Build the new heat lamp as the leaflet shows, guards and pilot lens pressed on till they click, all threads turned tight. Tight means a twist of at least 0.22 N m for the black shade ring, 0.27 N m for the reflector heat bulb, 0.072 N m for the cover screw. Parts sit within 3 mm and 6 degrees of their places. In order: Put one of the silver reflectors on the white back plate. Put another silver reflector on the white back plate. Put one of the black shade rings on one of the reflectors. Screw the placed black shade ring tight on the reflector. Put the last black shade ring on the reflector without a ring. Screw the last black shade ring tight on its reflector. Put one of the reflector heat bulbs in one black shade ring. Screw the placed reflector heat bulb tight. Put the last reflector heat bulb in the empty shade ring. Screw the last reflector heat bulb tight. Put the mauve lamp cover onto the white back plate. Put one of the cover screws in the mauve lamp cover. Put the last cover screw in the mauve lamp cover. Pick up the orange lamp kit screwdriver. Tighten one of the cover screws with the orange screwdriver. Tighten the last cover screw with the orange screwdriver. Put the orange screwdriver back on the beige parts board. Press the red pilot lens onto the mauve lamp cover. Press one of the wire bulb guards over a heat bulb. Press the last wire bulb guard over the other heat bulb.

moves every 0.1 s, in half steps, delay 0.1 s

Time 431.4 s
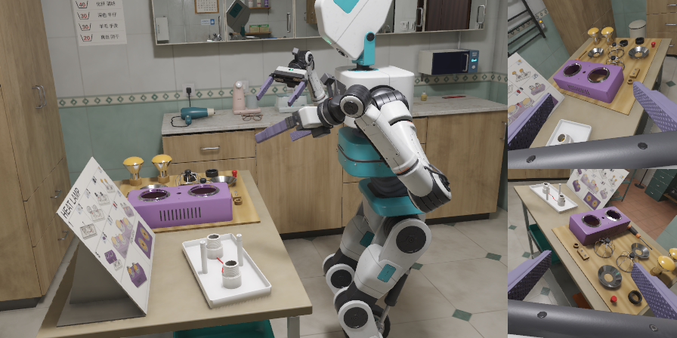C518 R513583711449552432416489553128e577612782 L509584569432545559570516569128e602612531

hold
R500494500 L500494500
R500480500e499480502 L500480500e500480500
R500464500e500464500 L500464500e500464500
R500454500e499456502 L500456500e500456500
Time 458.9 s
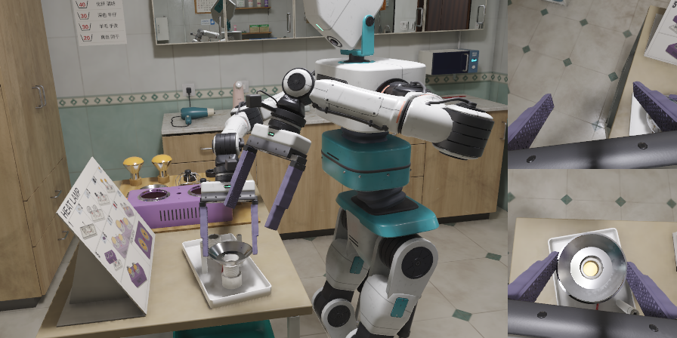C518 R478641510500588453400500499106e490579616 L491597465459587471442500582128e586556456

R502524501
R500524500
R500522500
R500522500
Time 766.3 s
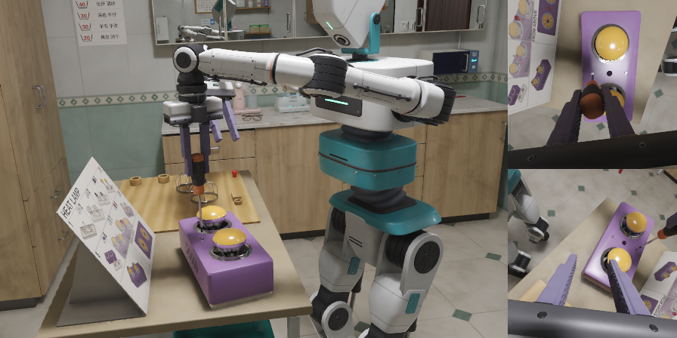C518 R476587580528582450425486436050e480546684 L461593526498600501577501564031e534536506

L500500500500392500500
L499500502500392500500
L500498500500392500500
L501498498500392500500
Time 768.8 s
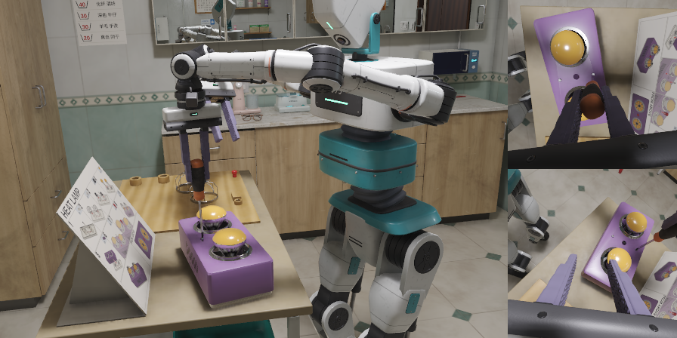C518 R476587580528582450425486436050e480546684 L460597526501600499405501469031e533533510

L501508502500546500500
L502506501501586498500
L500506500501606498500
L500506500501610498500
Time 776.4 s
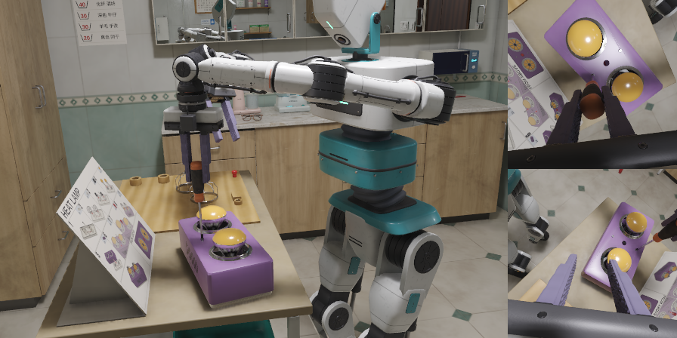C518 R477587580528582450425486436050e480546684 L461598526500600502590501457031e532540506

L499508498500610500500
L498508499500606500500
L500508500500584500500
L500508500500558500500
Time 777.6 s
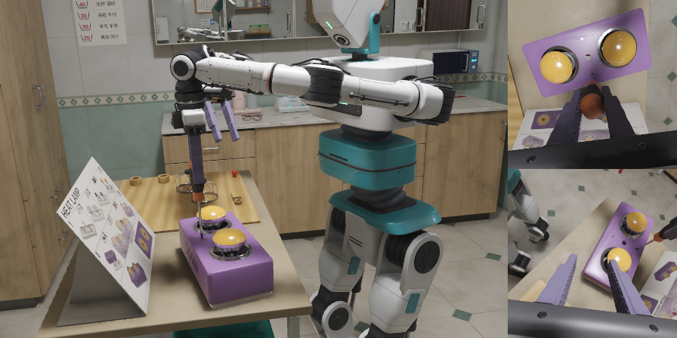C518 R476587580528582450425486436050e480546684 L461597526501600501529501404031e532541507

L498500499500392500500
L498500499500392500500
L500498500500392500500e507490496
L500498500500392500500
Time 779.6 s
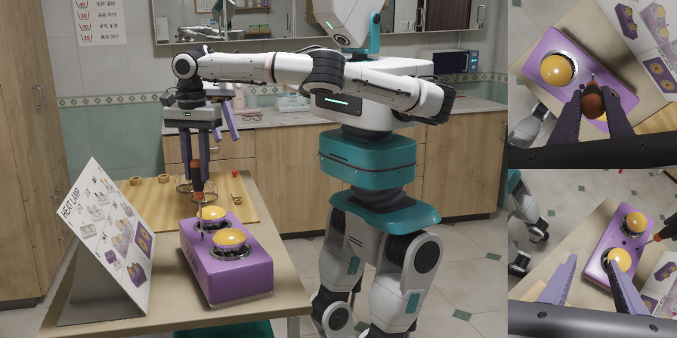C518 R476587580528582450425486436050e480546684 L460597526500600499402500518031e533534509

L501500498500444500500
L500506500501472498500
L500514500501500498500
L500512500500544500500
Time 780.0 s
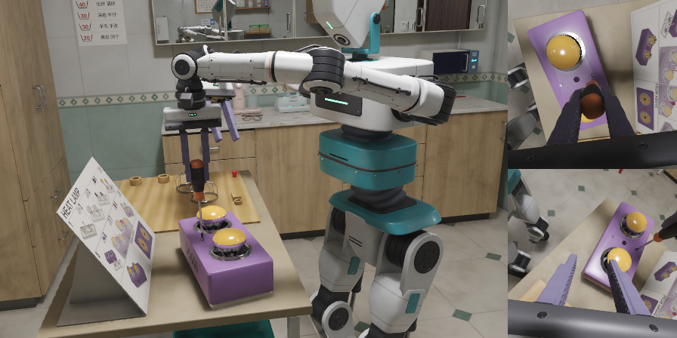C518 R476587580528582450425486436050e480546684 L461597526501600499401501483031e533534509

L502510501500586500500
L502510501501606498500
L500510500501610498500
L500510500501610498500e502504494
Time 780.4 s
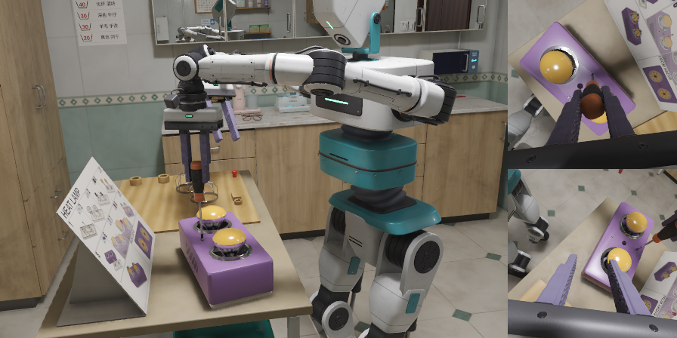C518 R477587580528582450425486436050e480546684 L460598526499600498411500546031e533535508

L500510500501610498500
L502510501501610498500
L502510501501610498500
L502510499501612498500
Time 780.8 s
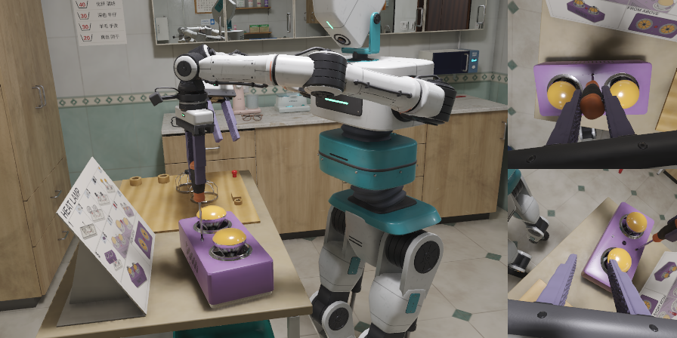C518 R476587580528582450425486436050e480546684 L460598526498600499474501596031e534536506

L501510498501610498500
L501510498499610498500
L500510500499610498500
L501510498499610498500
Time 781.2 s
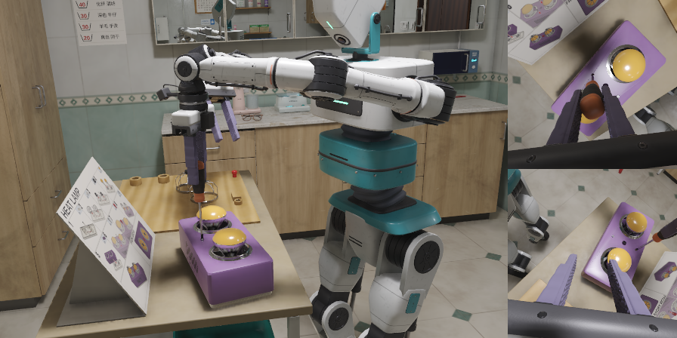C518 R477587580528582450425486436050e480546684 L460598526498600500554501584031e533538505

L502510499500610500500
L502510499500610500500
L501510498499610498500
L500510500499610498500
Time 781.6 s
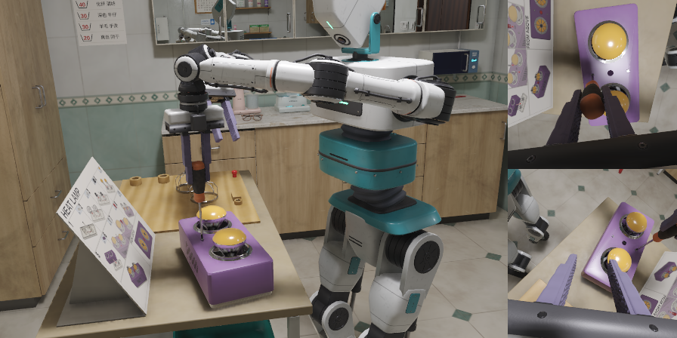C518 R477587580528582450425486436050e480546684 L461598526498600502596501527031e533539505

L501510498498610499500
L501510498500610500500
L499510498501610498500
L498510499500610500500
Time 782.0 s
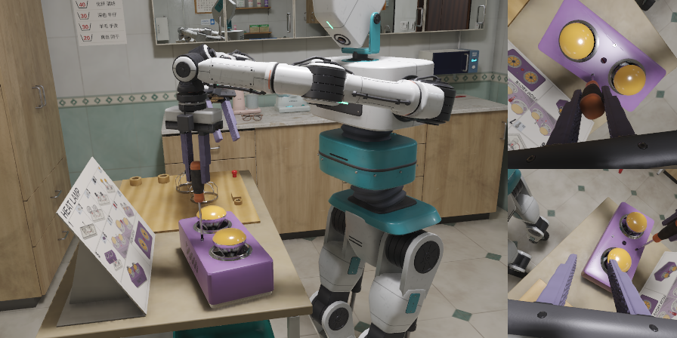C518 R477587580528582450425486436050e480546684 L461598526500600502579501439031e532541506

L500510500500606500500
L500510500500584500500
L500510500500558500500
L500510500500530500500
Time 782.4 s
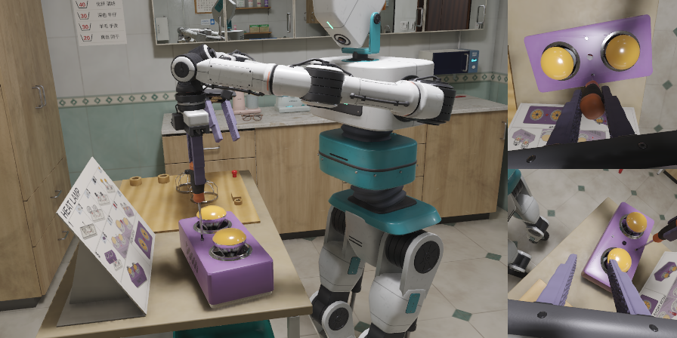C518 R477587580528582450425486436050e480546684 L461598526501600501522500402031e532541507

hold
hold
L498502499
L498496499501494498500
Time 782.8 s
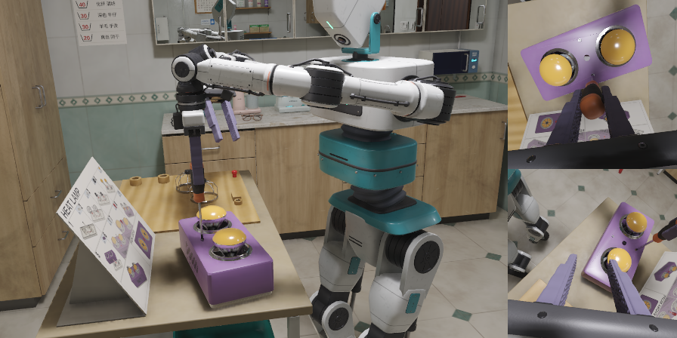C518 R477587580528582450425486436050e480546684 L461598526501600500514500401031e532541507

L498494499500456500500
L500494500500414500500
L502496501500396500500
L500500500500392500500e505490495
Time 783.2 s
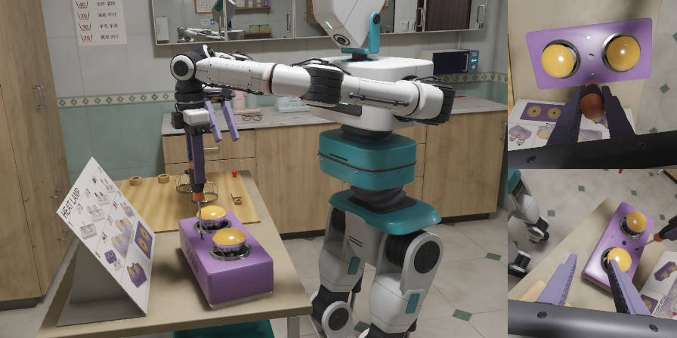C518 R476587580528582450425486436050e480546684 L461597526501600501556500417031e532541507

L498500499500392500500
L500498500502392501500
L500498500499392502500
L500500500500392500500
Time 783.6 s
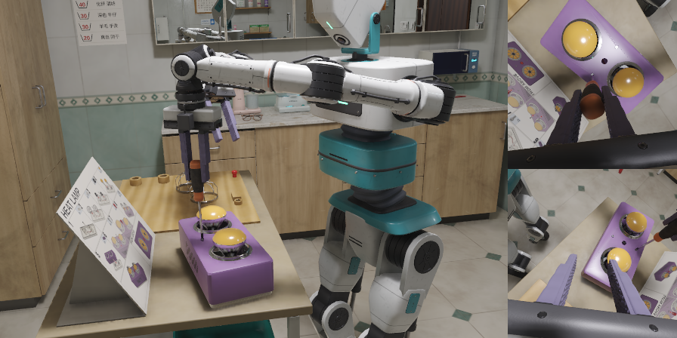C518 R476587580528582450425486436050e480546684 L461597526500600502599500485031e533539506

L500500500500392500500
L500500500500392500500
L500500500500392500500
L500500500500392500500
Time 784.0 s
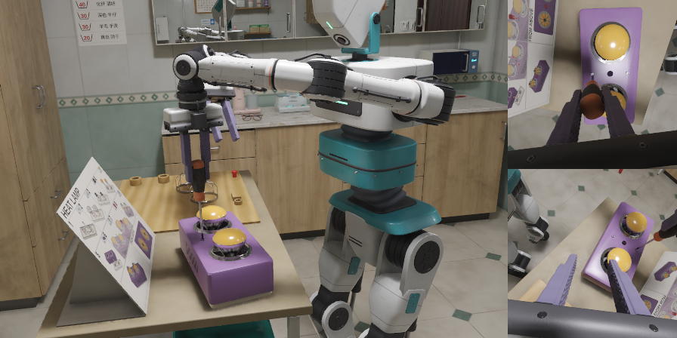C518 R476587580528582450425486436050e480546684 L461597526499600501584500554031e533538506

L498500499500392500500
L500498500499394502500
L500498500499394502500e503484503
L501500498500392500500
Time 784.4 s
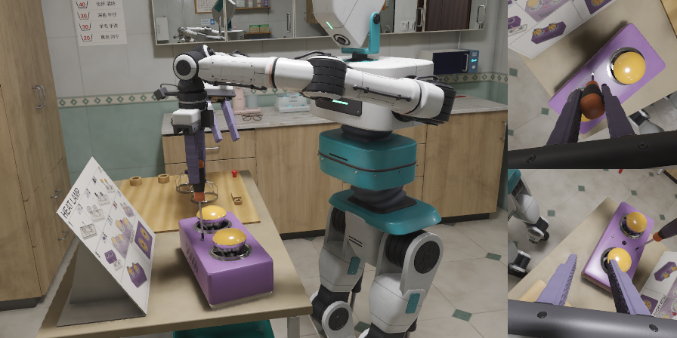C518 R476587580528582450425486436050e480546684 L460597526498600499507501600031e534536506

L500500500500390500500
L500500500500392500500
L500500500500392500500
L502500501500392500500
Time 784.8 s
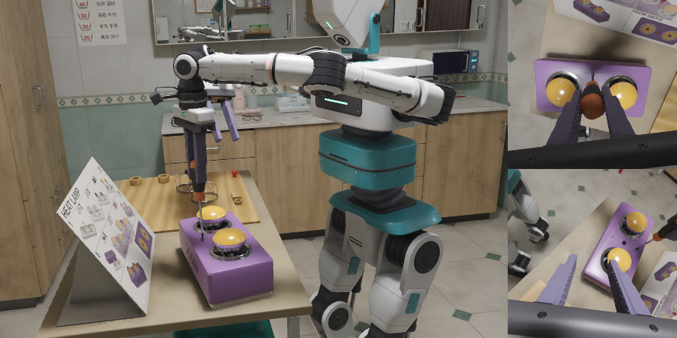C518 R476587580528582450425486436050e480546684 L460597526499600499438501579031e533535507

L502500501500392500500
L500498500500396500500
L500498500500418500500
L500500500501446498500
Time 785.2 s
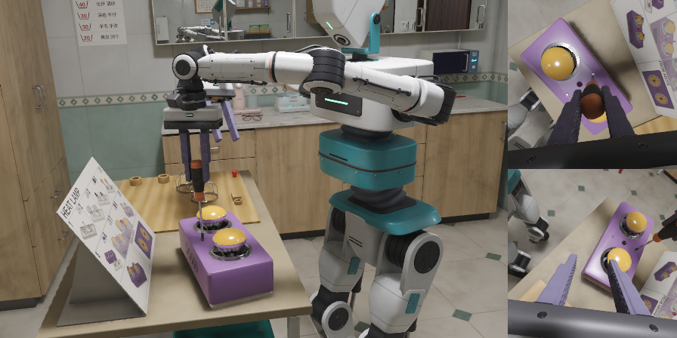C518 R476587580528582450425486436050e480546684 L461597526500600498400501509031e533534509

L501508498501472498500
L500514500500498500500
L502512501500546500500
L502510501500588500500
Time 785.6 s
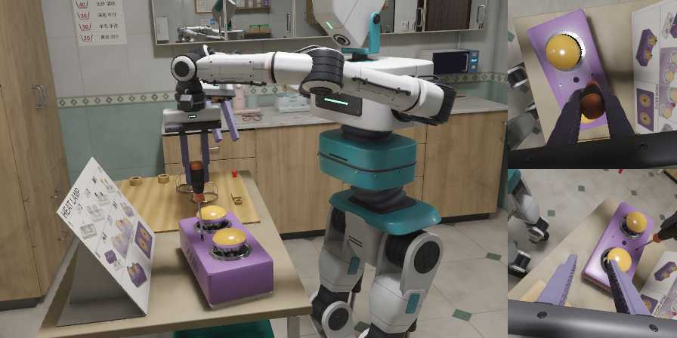C518 R477587580528582450425486436050e480546684 L460598526501600498401500489031e533534509

L500510500501606498500
L500510500501610498500
L500510500501610498500
L500510500501610498500
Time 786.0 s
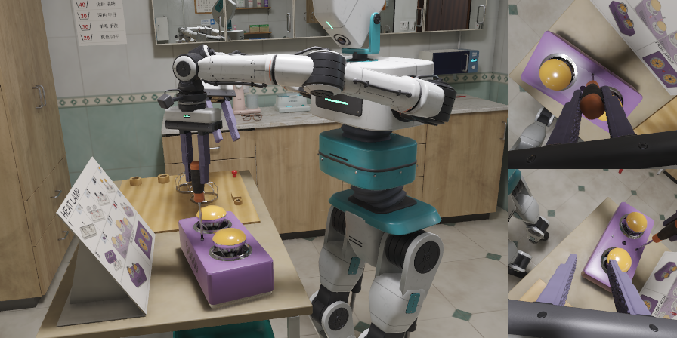C518 R476587580528582450425486436050e480546684 L460598526499600498422500563031e533535507

L502510501501610498500
L502510501501612498500
L500510500501612498500
L501510498501610498500
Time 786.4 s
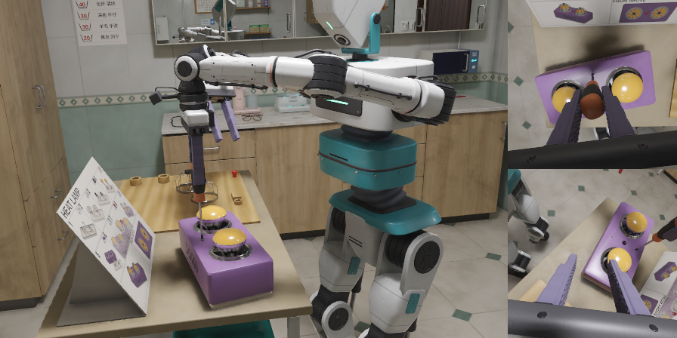C518 R477587580528582450425486436050e480546684 L460598526498600499495501600031e533537506

L502510499501610498500
L502510499501610498500
L500510500499610498500
L500510500499610498500e499504504
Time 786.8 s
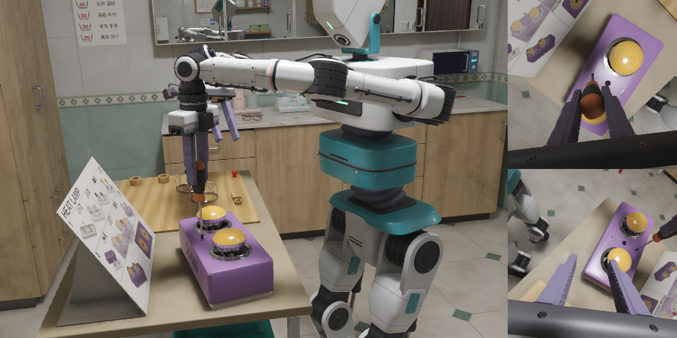C518 R477587580528582450425486436050e480546684 L460598526498600501562501578031e533538505

L501510498498610499500
L501510498500610500500
L501510498500610500500
L500510500498610499500
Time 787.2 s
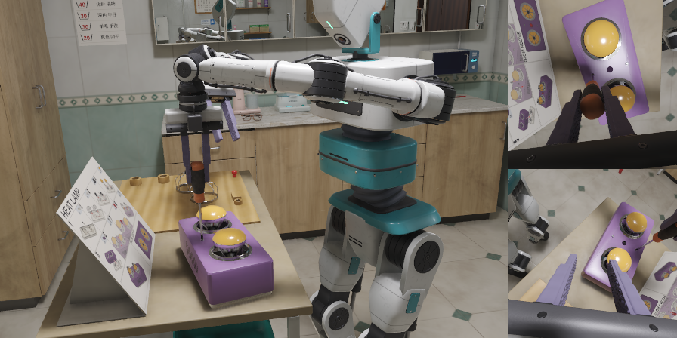C518 R477587580528582450425486436050e480546684 L461598526499600502600501497031e533539505

L500510500498610499500
L501510498501610498500
L499510498501610498500
L500510500500606500500
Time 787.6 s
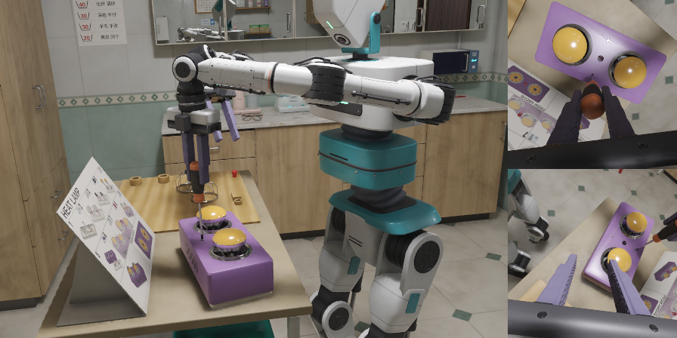C518 R477587580528582450425486436050e480546684 L461598526501600502565501424031e532541506

L500510500500584500500
L500510500500558500500
L500510500500530500500
hold
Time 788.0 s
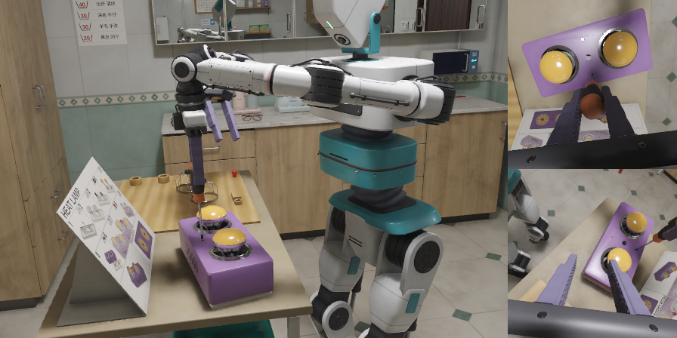C518 R477587580528582450425486436050e480546684 L461598526501600501518500402031e532541506

L498510499501504498500
hold
hold
L500502500
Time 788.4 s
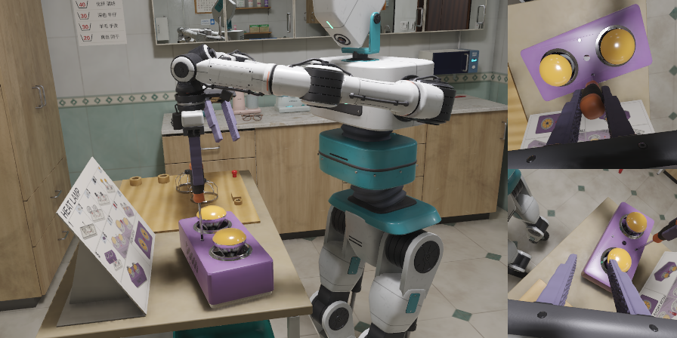C518 R476587580528582450425486436050e480546684 L461598526501600500514500401031e532541507

L500496500500492500500
L500494500500454500500
L500494500500414500500
L500498500502396501500
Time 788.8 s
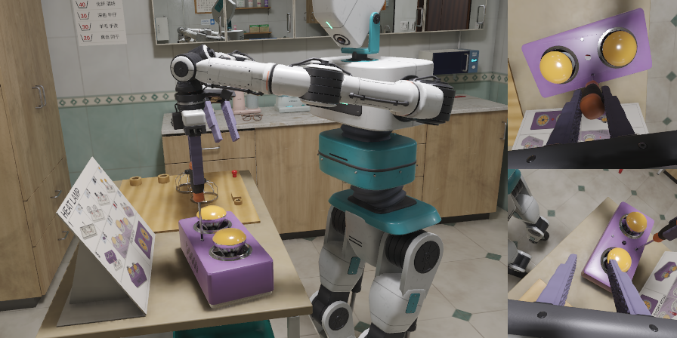C518 R476587580528582450425486436050e480546684 L461598526501600501538500407031e532541507

L498500499502392501500
L500500500500392500500
L500500500500392500500
L500500500500392500500
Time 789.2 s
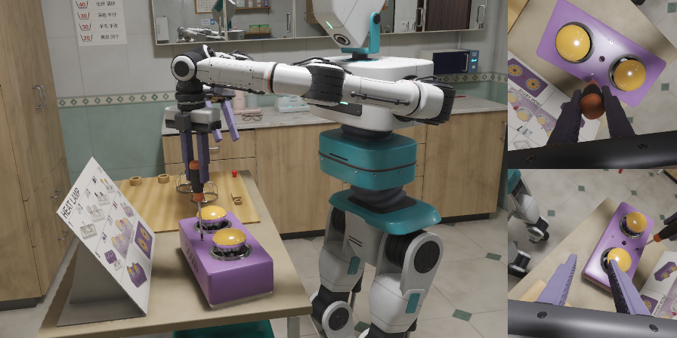C518 R476587580528582450425486436050e480546684 L461598526500600501594500465031e532540506

L500498500500392500500e504488499
L498498499500392500500
L500498500500392500500
L500500500500392500500
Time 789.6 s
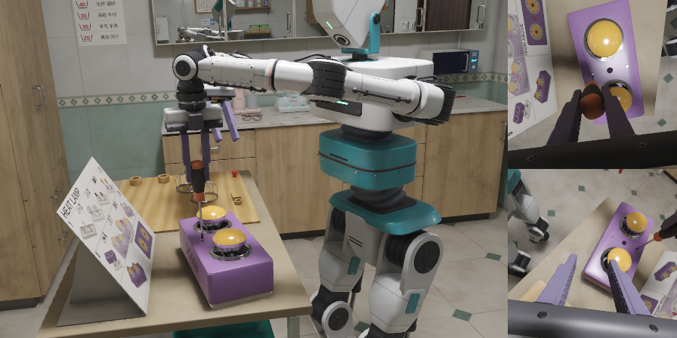C518 R476587580528582450425486436050e480546684 L460597526499600501593500536031e533538506

L501500498499392502500
L500500500499392502500
L500500500500392500500
L500500500500394500500
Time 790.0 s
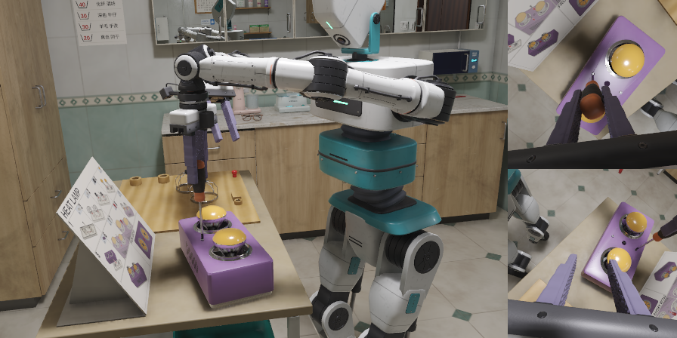C518 R476587580528582450425486436050e480546684 L460598526498600500536501593031e534537505

L500500500500392500500
L500500500500392500500
L501500498500392500500e499488510
L500498500500392500500
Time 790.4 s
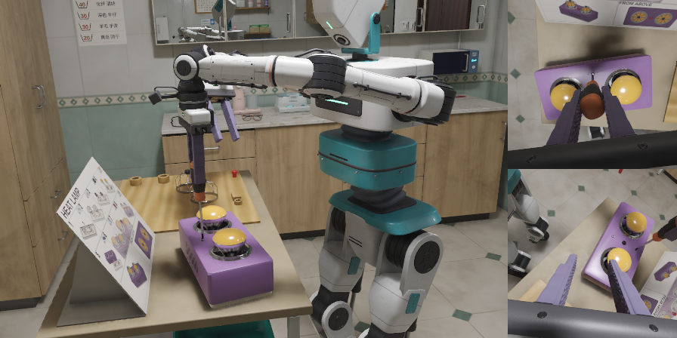C518 R476587580528582450425486436050e480546684 L460598526499600499447501585031e533535507

L502498501500392500500
L502500501500392500500
L500500500500396500500
L500500500500418500500
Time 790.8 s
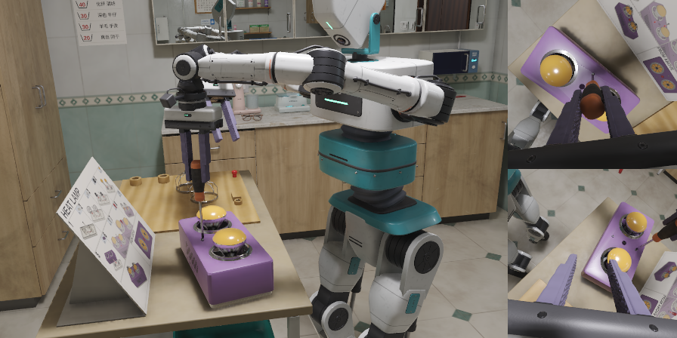C518 R476587580528582450425486436050e480546684 L461598526500600498402501518031e533534509

L500500500500446500500
L500506500500472500500
L500512500500498500500
L502512501501546498500
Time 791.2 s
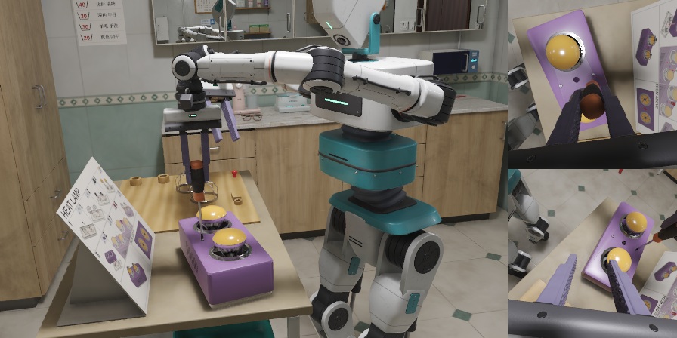C518 R476587580528582450425486436050e480546684 L460598526501600498401500483031e533534509

L500512500501588498500
L500512500501606498500
L500512500501610498500
L502512501501610498500
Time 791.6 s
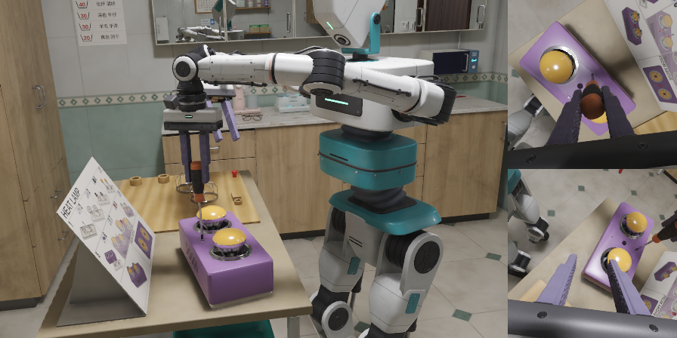C518 R477587580528582450425486436050e480546684 L460598526500600498411501546031e533535508

L502512499501610498500
L501512498501612498500
L500512500501612498500
L500512500501610498500
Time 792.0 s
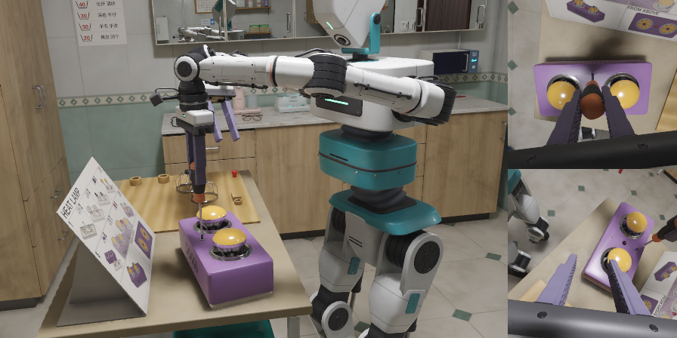C518 R477587580528582450425486436050e480546684 L460598526498600499464501593031e533536506

L501512498501610498500
L501512498501610498500
L502512499501610498500
L502512501500610500500
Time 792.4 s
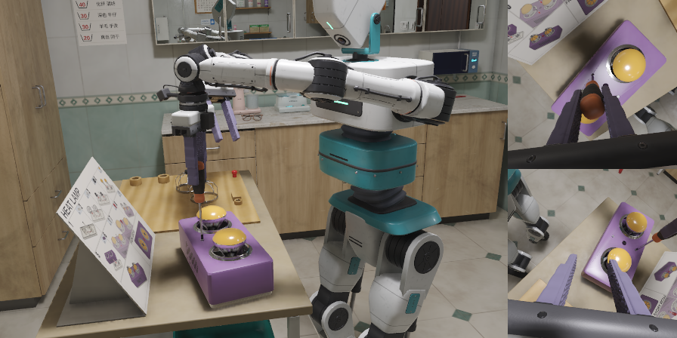C518 R477587580528582450425486436050e480546684 L460598526498600500545501589031e533538505

L500512500498610499500
L500512500499610498500
L501512498501610498500
L501512498500610500500
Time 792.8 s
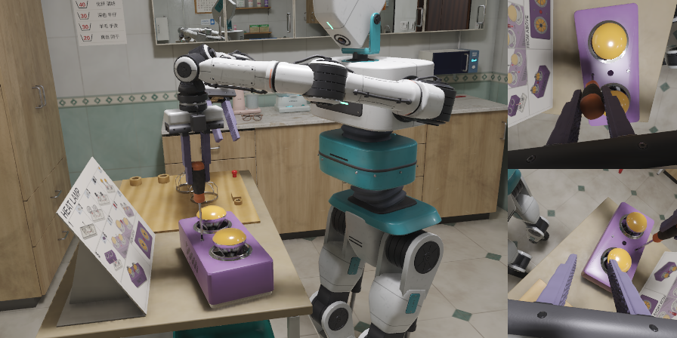C518 R477587580528582450425486436050e480546684 L460598526499600501596501528031e533540505

L501512498500610500500
L500512500500610500500
L500512500498612499500
L500512500498612499500
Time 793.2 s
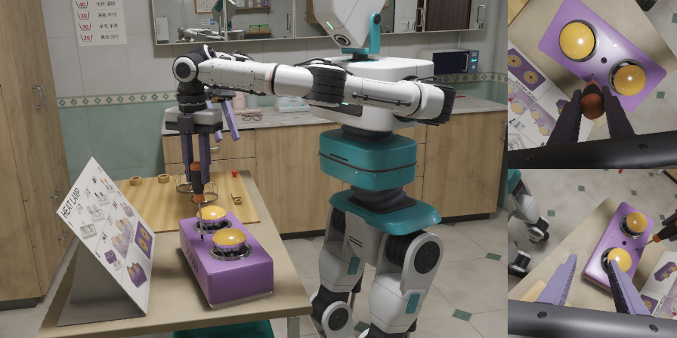C518 R477587580528582450425486436050e480546684 L461598526500600502585501448031e533541505

L498512499501606498500
L499512498501584498500
L500512500500556500500
L500512500500530500500
